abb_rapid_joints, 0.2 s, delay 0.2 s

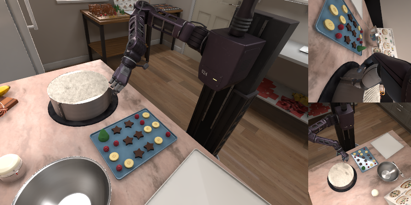R joints 114 60 -124 126 49 -42 20, 498 -171 84, 42 -28 -86, 54 84 0, 11, tips 13 22 105, 13 55 105, 5 36 63, -8 33 56, -18 33 50. Torso joints 613. Base. Camera 705 366 527, -47 -59 -66, -83 54 11
MoveAbsJ [113.6,59.5,-123.7,125.8,49.0,-42.4,19.8], vmax, fine, tool0;
g_MoveTo 11.0;
Set_thumb [12.8,22.3,104.7];
Set_index [13.1,55.5,105.5];
Set_middle [4.8,36.2,62.8];
Set_ring [-8.1,33.3,55.5];
Set_little [-17.6,33.1,50.4];
Set_torso [613.4];
Set_base [0.0,0.0,0.0];

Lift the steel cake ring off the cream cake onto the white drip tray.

MoveAbsJ [111.6,59.2,-123.4,122.4,48.0,-40.7,17.8], vmax, fine, tool0;
g_MoveTo 6.5;
Set_thumb [12.8,26.2,104.7];
Set_index [13.1,51.8,105.5];
Set_middle [4.8,36.2,61.8];
Set_ring [-8.4,34.0,55.1];
Set_little [-17.6,33.1,49.5];
Set_torso [612.1];
Set_base [-0.1,0.0,0.0];
